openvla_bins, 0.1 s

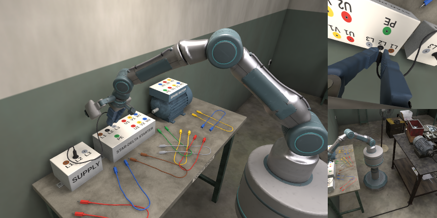R -240 58 1001, -37 66 65, -59 37 -71, 11. Base. Camera 731, 4 -86 -52

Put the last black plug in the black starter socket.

125 130 131 128 129 131 0 128 128 128
